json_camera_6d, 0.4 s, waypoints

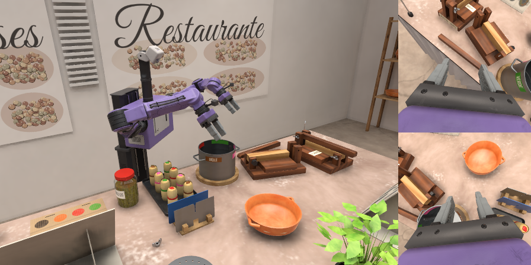R 96 13 1206, 58 81 0, -48 34 -81, 50. L 228 -144 1669, 64 76 -5, -46 34 -82, 70. Base. Camera 752, -3 -93 -37
{"right": {"position": [0.096, 0.013, 1.206], "rotation": [0.659, -0.471, -0.587, -0.476, 0.344, -0.810], "gripper": 0.050}, "left": {"position": [0.228, -0.144, 1.669], "rotation": [0.608, -0.553, -0.570, -0.464, 0.335, -0.820], "gripper": 0.070}, "base": [0.000, 0.000, 0.000]}

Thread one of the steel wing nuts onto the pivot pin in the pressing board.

{"right": {"position": [0.073, 0.038, 1.062], "rotation": [0.458, -0.208, -0.865, -0.836, 0.230, -0.498], "gripper": 0.050}, "left": {"position": [0.228, -0.144, 1.669], "rotation": [0.608, -0.553, -0.570, -0.464, 0.335, -0.820], "gripper": 0.070}, "base": [0.000, 0.000, 0.000]}
